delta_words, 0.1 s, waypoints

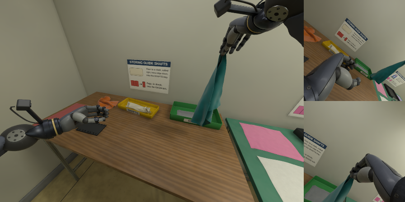R 273 28 429, 10 81 57, 27 -58 77, 0, tips 14 40 126, 20 49 125, 4 49 126, -12 47 122, -28 49 109. L -195 255 326, 98 17 12, 12 0 -99, 35, tips 15 -22 124, 21 -72 125, 4 -72 125, -13 -72 122, -28 -74 109. Base. Head 0 30. Camera 1390, 0 50 86, 100 0 0

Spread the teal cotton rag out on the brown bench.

R right 7 near 2 cw 1 open 1t503519494i499491497m500494497r500500500l500500500 L right 4 away 2 tipaway 0 close 1t500499500i500500500m500500500r500500500l500501500 B499500501 E500504
